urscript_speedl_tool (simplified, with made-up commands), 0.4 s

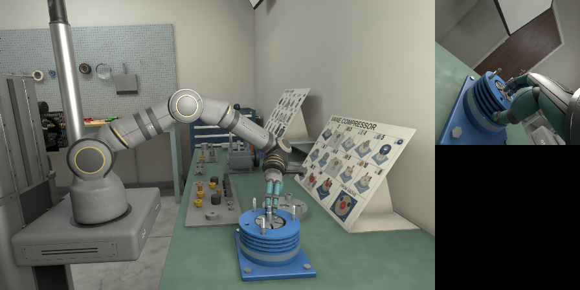R 123 286 578, -19 87 -46, -29 -50 -82, 46, tips 13 10 104, 20 68 105, 5 68 105. Base. Camera 368, -1 20 98, 100 4 0

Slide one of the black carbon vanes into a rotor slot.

speedl(in_tool([-0.002, 0.036, -0.067, 0.00, 0.00, 0.00]), a=5)
rq_move(111)
set_thumb([0.000, 0.000, 0.000])
set_index([0.000, 0.000, 0.000])
set_middle([0.000, 0.000, 0.000])
set_base([0.000, 0.000, 0.000])
